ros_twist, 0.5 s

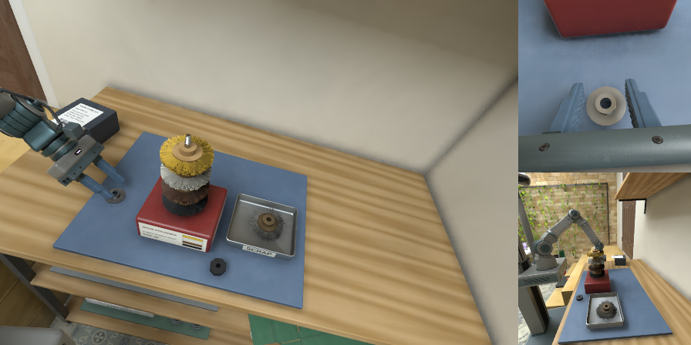R 483 -85 51, -13 -73 -67, -99 17 1, 42. Camera 51 -317 605, 70 -16 -70, -1 -98 22

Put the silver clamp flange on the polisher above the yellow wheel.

twist: {linear: {x: 0.001, y: 0.002, z: -0.029}, angular: {x: 0.00, y: 0.00, z: 0.00}}
gripper: {position: 0.042}
